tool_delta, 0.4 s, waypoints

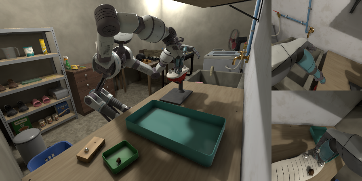R 257 246 904, 1 100 0, 12 0 -99, 8, tips 20 39 153, 24 78 155, 9 56 79. L 514 246 1363, 0 68 -73, -100 3 2, 119, tips 21 13 152, 30 -130 154, 6 -130 154. Camera 467, -3 37 93, 100 8 0

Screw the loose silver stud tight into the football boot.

R500501499501500404503t501497500i499501500m500499507 L501500500500500500500
